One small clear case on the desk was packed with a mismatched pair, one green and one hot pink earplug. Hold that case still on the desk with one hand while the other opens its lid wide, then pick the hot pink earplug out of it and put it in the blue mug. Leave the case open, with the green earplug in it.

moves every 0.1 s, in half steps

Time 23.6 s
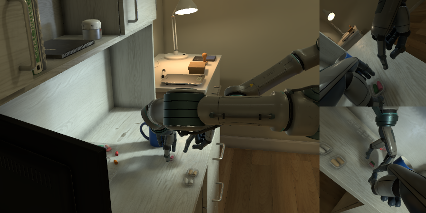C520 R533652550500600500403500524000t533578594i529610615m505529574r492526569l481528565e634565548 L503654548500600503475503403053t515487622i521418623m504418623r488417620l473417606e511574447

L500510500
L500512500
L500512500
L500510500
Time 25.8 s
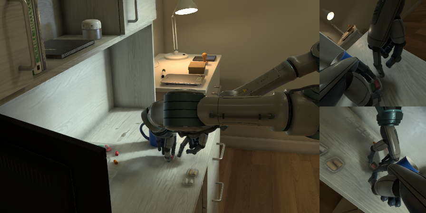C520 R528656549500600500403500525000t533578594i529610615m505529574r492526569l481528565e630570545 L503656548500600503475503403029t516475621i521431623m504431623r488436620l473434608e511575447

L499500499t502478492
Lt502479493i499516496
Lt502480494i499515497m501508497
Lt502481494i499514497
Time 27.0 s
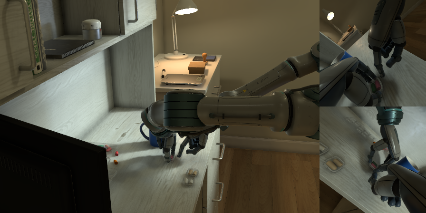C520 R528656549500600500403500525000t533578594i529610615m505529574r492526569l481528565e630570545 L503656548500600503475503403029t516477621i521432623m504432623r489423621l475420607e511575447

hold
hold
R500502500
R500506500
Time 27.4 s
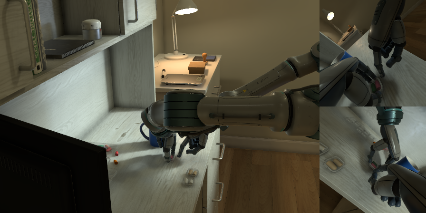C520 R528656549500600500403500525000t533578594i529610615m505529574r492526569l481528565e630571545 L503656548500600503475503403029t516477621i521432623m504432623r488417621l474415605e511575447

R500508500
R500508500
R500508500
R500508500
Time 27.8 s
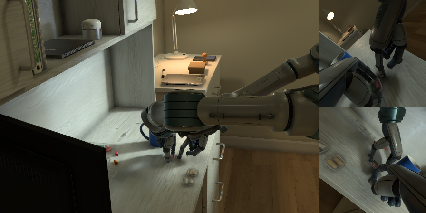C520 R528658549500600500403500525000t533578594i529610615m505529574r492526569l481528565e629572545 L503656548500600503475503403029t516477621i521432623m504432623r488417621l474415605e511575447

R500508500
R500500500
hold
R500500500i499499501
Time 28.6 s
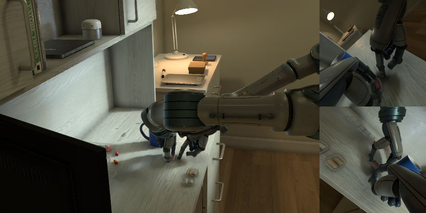C520 R528658549500600500403500525000t533578594i529610616m505529574r492526569l481528565e629572545 L503656548500600503475503403029t515477621i521432623m504432623r488417621l474415605e511575447

R496500501500498500500i500501500
R493498502
R492498500i501501499
R492498500i501501499
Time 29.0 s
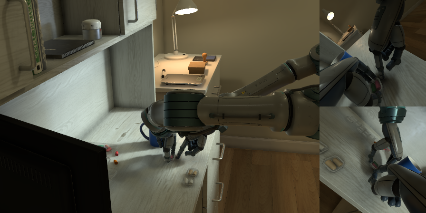C520 R526658550500600500403500524000t533578594i529611616m505529574r492526569l481528565e629572544 L503656548500600503475503403029t515477621i521432623m504432623r488417621l474415605e511575447

R493500502
R492500503i500499500
R492500503
R503500500 L500500500
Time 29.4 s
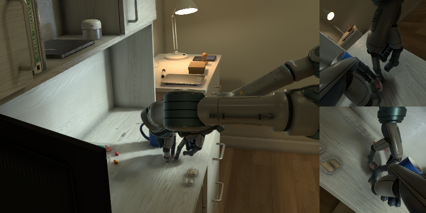C520 R525658550500600500403500524000t533578594i529608616m505529574r492526569l481528565e628574543 L503656548500600503475503403029t515477621i521432623m504432623r488417621l474415605e511575447

hold
hold
hold
hold
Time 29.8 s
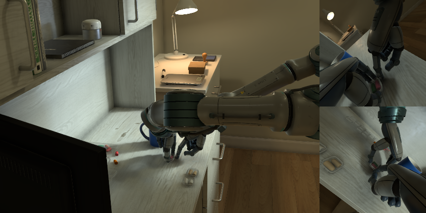C520 R526658550500600500403500524000t533578594i529610616m505529574r492526569l481528565e628573544 L503656548500600503475503403029t515477621i521432623m504432623r488417621l474415605e511575447

hold
R497498500
R496498499
R496496499
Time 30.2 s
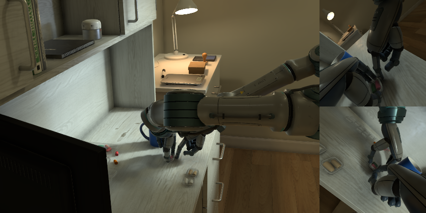C520 R525658550500600500403500524000t533578594i529609616m505529574r492526569l481528565e628573544 L503656548500600503475503403029t515477621i521432623m504432623r488417621l474415605e511575447

R497492500
R499490501
R500490500
R500490500
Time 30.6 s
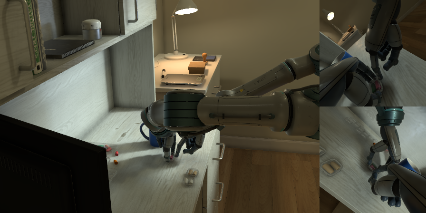C520 R525656550500600500403500524000t533578594i529609616m505529574r492526569l481528565e628572544 L503656548500600503475503403029t515477621i521433623m504432623r488417621l474415605e511575447

R500492500
R500492500i500502499
R503494500
R504496499
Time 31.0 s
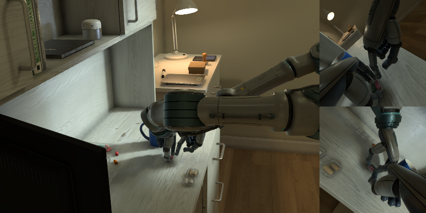C520 R525654550500600500403500524000t533578594i529610615m505529574r492526569l481528565e628571544 L503656548500600503475503403029t515477621i521432623m504432623r488417621l474415605e511575447

R504500499i500502500
R506504497
R507506496
R507506496i500499500
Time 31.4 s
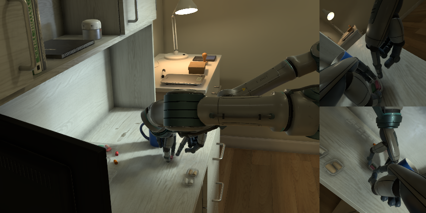C520 R527655549500600500403500524000t533578594i529611616m505529574r492526569l481528565e629570544 L503656548500600503475503403029t515477621i521432623m504432623r488417621l474415605e511575447

R506506497i500501499
R503504497i500500499
Ri500499500
hold
hold
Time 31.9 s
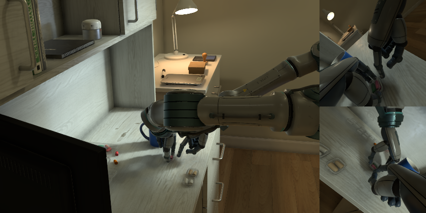C520 R527655548500600500403500524000t533578594i529610615m505529574r492526569l481528565e630570545 L503656548500600503475503403029t515477621i521432623m504432623r488417621l474415605e511575447

Rt495501500i495510495
Ri496510495
Ri497510494
Rt497500500i500509494
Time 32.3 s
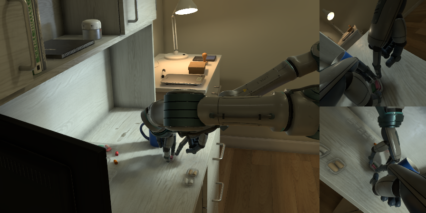C520 R527655548500600500403500524000t528578594i525619611m505529574r492526569l481528565e629570545 L503656548500600503475503403029t515477621i521432623m504432623r488417621l474415605e511575447

Rt498500500i500509494
R499500501t498500500i500509494
Ri500509493
Rt499500500i501509493
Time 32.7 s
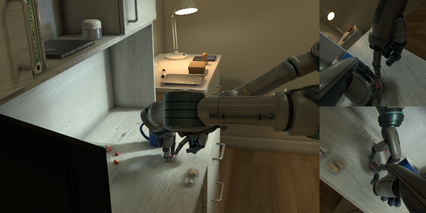C520 R527655548500600500403500524000t526579594i525623608m505529574r492526569l481528565e630570545 L503656548500600503476503403029t514477621i521433623m504432623r488417621l474415605e511575447

Ri501509493
Rt499500500i501509493
Ri501508492
Ri501505495
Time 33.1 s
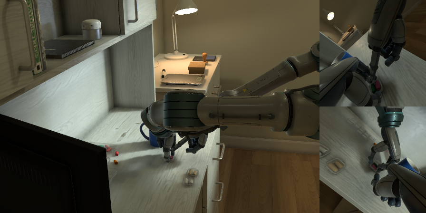C520 R527655548500600500403500524000t525579594i526635598m505529574r492526569l481528565e629570545 L503656548500600503475503403029t515477621i521433623m504432623r488417621l474415605e511575447

Ri501503496
Ri500503496
Ri500503496
Ri500503496
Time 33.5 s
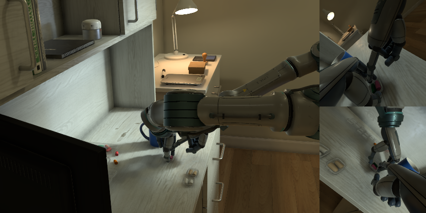C520 R527655548500600500403500524000t525579594i526639594m505529574r492526569l481528565e629570545 L503656548500600503475503403029t515477621i521433623m504432623r488417621l474415605e511575447

R499504499503502500500
R496508496507504501500
R487510493510506504500
R482512496514508505500
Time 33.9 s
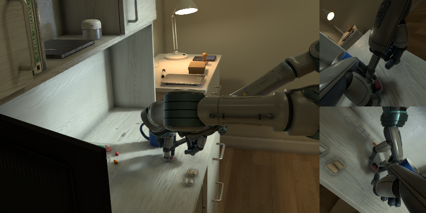C520 R525657548498600506404496528000t525579594i527640592m505529574r492526569l481528565e627569543 L503656548500600503475503403029t515477621i521433623m504432623r488417621l474415605e511575447

R476512496517510505500
R474508498517508502500
R473504499516508501500e473516474
R475504500513508498500e480524478
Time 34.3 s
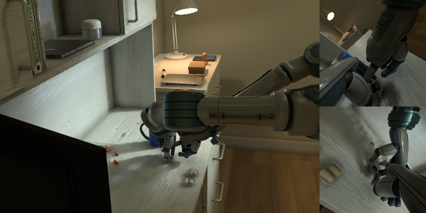C520 R520659548497598518406491533000t525579594i527640592m505529574r492526569l481528565e621571537 L503656548500600503475503403029t515477621i521433623m504432623r488417621l474415605e511575447

R480504500508506494500e475524476
R487506499504504490500e480520478
R493504499503504491500e490514487
hold
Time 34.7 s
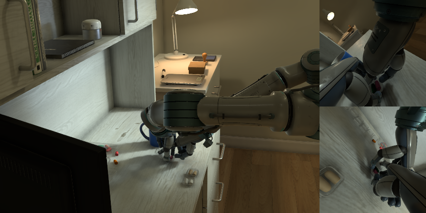C520 R517659548504598521407496536000t525579594i527640592m505529574r492526569l481528565e617575532 L503656548500600503475503403029t515477621i521433623m504432623r488417621l474415605e511575447

R501500501500500500500
hold
Lt502482495r499494499l499494498
R506498500499498501500 Lt501491498i500506499m500503499r500497499l499497499
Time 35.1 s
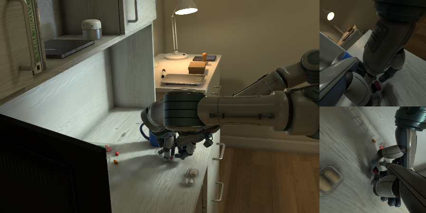C520 R518660548503598521407496536000t525579594i527640592m505529574r492526569l481528565e618575532 L503656548500600503475503403029t515477621i521433623m504432623r488414621l473412605e511575447

R518490498496496504500e523490531 Lt500501500i500499500m500499500r500501500l500501500
R534484497493496504500e536480543 Lt500502500i500497500m500497500r500501501l501501500
R547482492e543468542 Lt500504500i500496500m500496500r500498501l501498499
R554482488497498500500 Lt500511500i500485500m500490500r500487501l500491497
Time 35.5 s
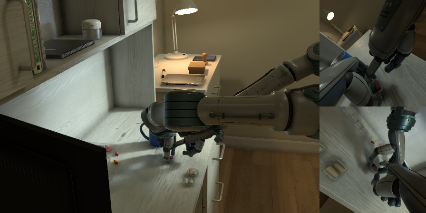C520 R526656546500598517406494534000t525579594i527640592m505529574r492526569l481528565e624571540 L503656548500600503475503403036t514480621i521429623m504428623r488413622l474412604e511575447

R555484486497498497500 Lt500516501i500482500m500484500r500487500l499490496
R555482489 Lt500511501m500485500r500488499l499494498
R555482489499500496500e530454515 Li500494499r499494498l499500500
R551476491499500496500 Lm500497500r500500498l499505502
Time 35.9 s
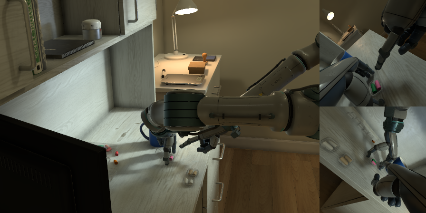C520 R538652544501599516406496533000t525579594i527640592m505529574r492526569l481528565e632562545 L503656548500600503475503403065t514493622i521413623m504413623r488399621l472405602e511575447

R549472492499500496500 Lr500505499l500507503
R547466492499500496500 L500498500r500506499l500505502
R544462492 L500490500r500508499
R542462494499502496500 L500478500r500508499
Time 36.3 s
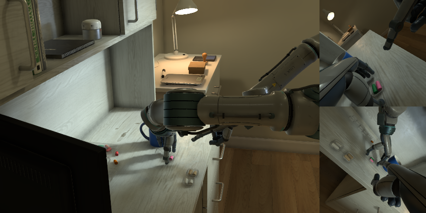C520 R548644542503599516406498533000t525579594i527640592m505529574r492526569l481528565e640552548 L503654548500600503475503403065t514493622i521413622m504413623r488407620l472411604e511574447

R544462495 L500466500
R542460494 L501456499
R544460492497500497500 L501448499t501500500
R539464494 L500450500
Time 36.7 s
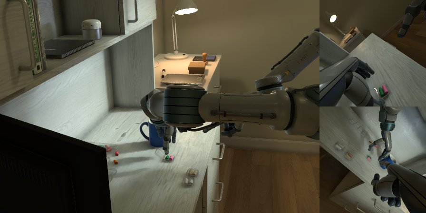C520 R557635540504599514406499534000t525579594i527640592m505529574r492526569l481528565e649544549 L503644548500600503475503403065t515493622i521413622m504413623r488412619l472411604e511571445

R532470495500500497500 L500458500
R520482497 L500474500
R507494498 L500490500
hold
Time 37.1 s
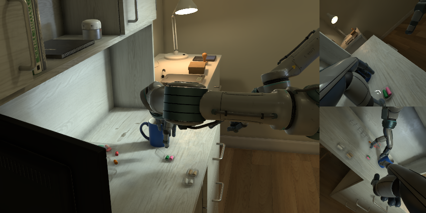C520 R561632540505599515406500534000t525579594i527640592m505529574r492526569l481528565e654540548 L503640548500600503475503403064t515493622i521413622m504413623r488412619l472411604e511569443

hold
hold
Li500499500m500501500
Lt500505500i498494499m500511498r500507500l500502501
Lt500511500i496489498m501528489r500529494l502517502
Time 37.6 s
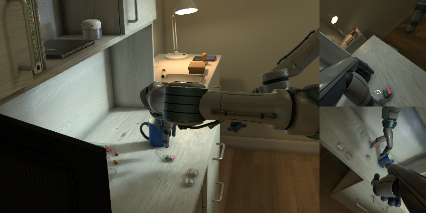C520 R561632540506599515406500534000t525579594i527640592m505529574r492526569l481528565e653540548 L503640548501600503475503403065t515495622i520410622m504418622r488415619l472412605e511569443

Lt500515500i495486497m502540478r501545479l505540494
Lt500513500i496489497m502539468r503547464l508547479
Lm502522479r503531465l507539467
Lm501509489r501512482l506519474
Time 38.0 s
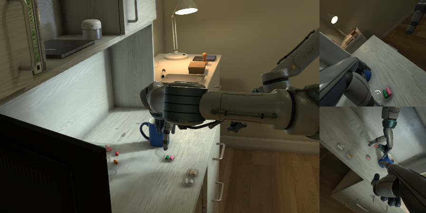C520 R561632540506599515406500534000t525579594i527640592m505529574r492526569l481528565e653540548 L503640548501600503475503403065t515509623i516397619m506461593r491467584l480464583e511569443

Lm500504493r501502495
Lt500499499i500501500r500501496l502502492
R503500503 L499500499499494499500t500488500i499511503
R504498507 L499500499496486499500
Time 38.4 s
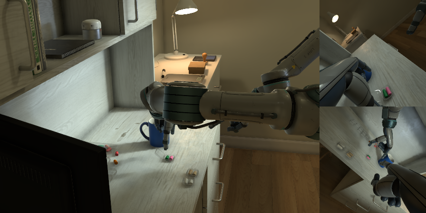C520 R561632540506599515406500534000t525579594i527640592m505529574r492526569l481528565e654540548 L503640548501600502479502402056t515504622i515402620m506464588r491469579l481468571e511569443

R506498511 L500500500494478497500t500489500i500508502
R509498514 L500500500491472495500t500490500i500510502e501492501
R510498518 L501502499490466493500t500490500i500510502
R510498518 L501502499491466495500t500490500
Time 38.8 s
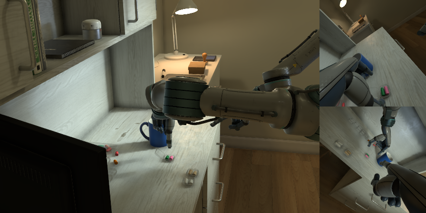C520 R563632543506599515406500534000t525579594i527640592m505529574r492526569l481528565e656540549 L504640548505600496501496400037t515491622i515414623m506464587r491469578l481468571e511567444

R510498518 L499500499490466496500t500493500i500512501
R512498517 L499502499489464495500t500494499i500512500
R512498517 L501502499490464493500t500496500i500509500
R510498518 L500502497491466495500t500495500i500505500
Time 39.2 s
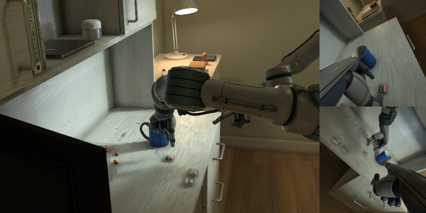C520 R566631547506599515406500534000t525579594i527640592m505529574r492526569l481528565e660540550 L504640547512599491527488404023t515484622i515426623m506464587r491469578l481468571e512562446

R510498518 L500500497491466495500t500494500i500507500e503488511
R510498518 L500500497490466493500t500492500
R509498517 L501502499489466495500t500492499i500508499
R509498517e516506507 L500502500490464496500t500489500
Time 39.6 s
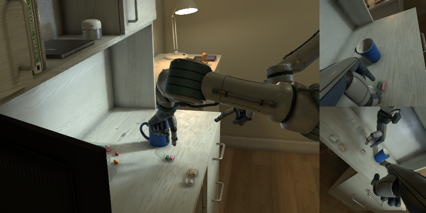C520 R568631551506599515406500534000t525579594i527640592m505529574r492526569l481528565e663540551 L504641546519597487550479416011t515476622i515434623m506464587r491469578l481468571e513559450

R510498518 L499500499491464495500t500498499i500504499m500500499
R510498518 L499502496490466493500t501493498i502510498m500501497r500501497l501500498
R510498518 L500502497490466493500t500497500i500499500m500500499r500500499l501500500
R510498518 L499502499490466496500t500497501
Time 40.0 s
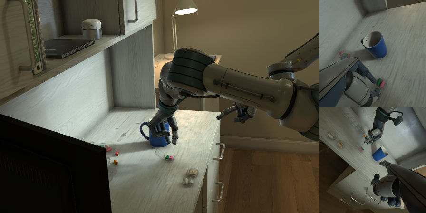C520 R570630555506599515406500534000t525579594i527640592m505529574r492526569l481528565e666541552 L504641546527595487569471434002t516469621i516439622m506464585r491469577l481468570e515555454

R510498518 L499500499489466495500t499499501m500499501r500499501
R512498517 L500500497490466493500i499497501e509490522
R510498518 L500502497491466495500m500500501
R509498517 L501504496489466495500
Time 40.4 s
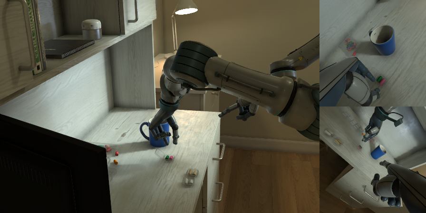C520 R572630559506599515406500534000t525579594i527640592m505529574r492526569l481528565e669541552 L504641545535593488582464456004t515469622i515434623m506464587r491468578l482468570e517552459

R510498515 L500502497489468495500t500497499
R509498514 L500500497493472496500t501489497i501509498m500501498r500501497l501500498e506498517
R506498511 L500500497494478497500t500499500i500502500m501500500r500501500l501500500
R504500507 L500502497494484497500t501496499i501506499m500501498r500501498l501500499
